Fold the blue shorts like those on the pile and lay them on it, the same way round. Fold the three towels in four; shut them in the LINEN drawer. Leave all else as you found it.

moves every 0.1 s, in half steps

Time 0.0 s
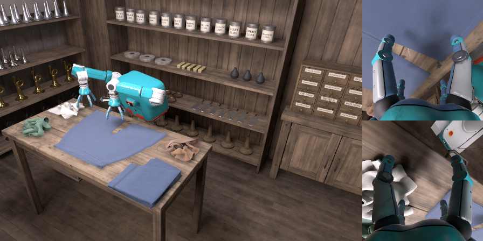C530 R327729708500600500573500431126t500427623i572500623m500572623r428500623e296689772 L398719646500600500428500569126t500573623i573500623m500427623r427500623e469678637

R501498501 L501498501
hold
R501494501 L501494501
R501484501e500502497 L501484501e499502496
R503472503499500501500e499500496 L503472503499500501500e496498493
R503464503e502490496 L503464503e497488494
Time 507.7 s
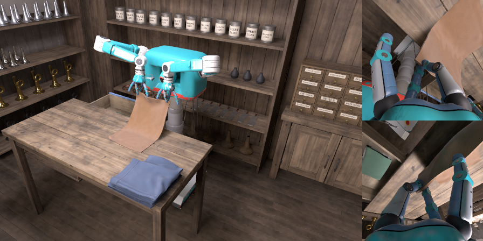C530 R434685661490598482452479415000t500492626i576500622m500505627r425500622e374614693 L485684633496600492451491413000t500505625i575500622m500497627r425500622e545611597

hold
hold
hold
hold
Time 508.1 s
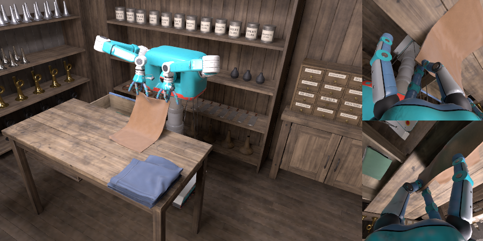C530 R435685662490598482452479415000t500492626i576500622m500505627r425500622e374614693 L485684633496600492451491413000t500505625i575500622m500497627r425500622e545611597

hold
hold
hold
hold
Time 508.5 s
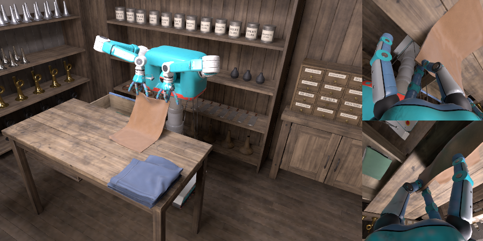C530 R435685662490598482452479415000t500492626i576500622m500505627r425500622e374614693 L485684633496600492451491413000t500505625i575500622m500497627r425500622e545611597

hold
hold
hold
hold
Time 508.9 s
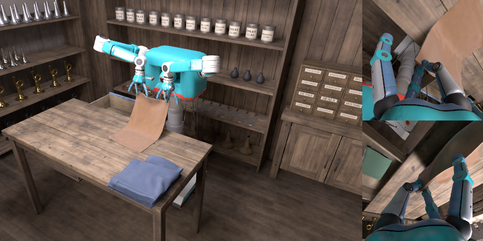C530 R435685661490598482452479415000t500492626i576500622m500505627r425500622e374614693 L485684633496600492451491413000t500505625i575500622m500497627r425500622e545611597

R501490501 L501490501
R501482501 L501482501
R501474501 L500474503
R500468503 L500468503
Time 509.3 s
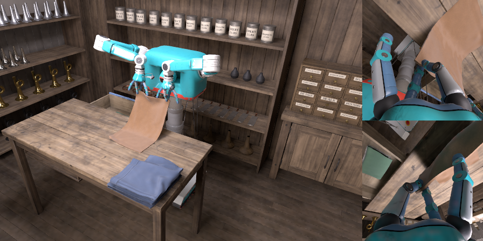C530 R435682661490598482452479415000t500492626i576500622m500505627r425500622e374612694 L485681633496600492451491413000t500505625i575500622m500497627r425500622e545609598

R499464501 L499464501
R500464500 L501464501
R501464501 L501464501
R500466503 L500466503
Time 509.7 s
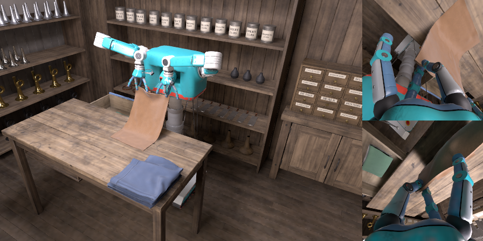C530 R434675662490598482452479415000t500492626i576500622m500505627r425500622e374608697 L485674633496600492451491413000t500505625i575500622m500497627r425500622e547606599

R501470501 L500470503
R500478500 L499478501
R501488501 L500488500
hold
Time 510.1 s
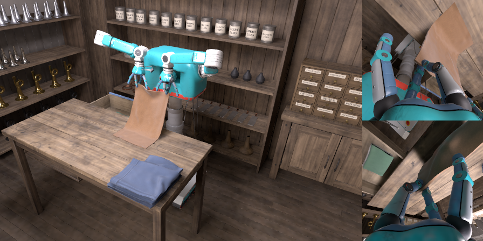C530 R434670662490598482452479415000t500492626i576500622m500505627r425500622e374606699 L485669633496600492451491413000t500505625i575500622m500497627r425500622e548604600

hold
hold
hold
hold
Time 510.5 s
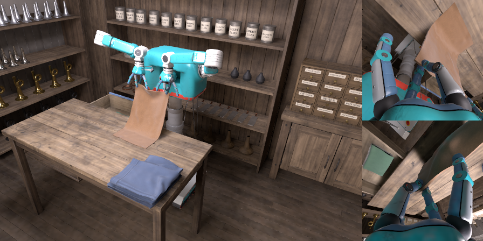C530 R434670662490598482452479415000t500492626i576500622m500505627r425500622e374606699 L485669633496600492451491413000t500505625i575500622m500497627r425500622e548604600

hold
hold
hold
hold
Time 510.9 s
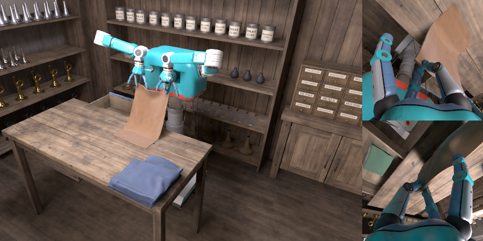C530 R434670662490598482452479415000t500492626i576500622m500505627r425500622e374606699 L485669633496600492451491413000t500505625i575500622m500497627r425500622e548604600

hold
hold
hold
hold
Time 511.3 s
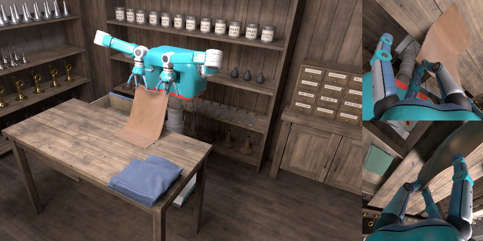C530 R434670662490598482452480415000t500492626i576500622m500505627r425500622e374606699 L485669633496600492451491413000t500505625i575500622m500497627r425500622e548604600

R500502500 L501502501e502512496
R500516500e493538493 L501516501e498542489
R500532500e488568487 L501532501e494570481
R500544500e488580484 L500544500e492584480
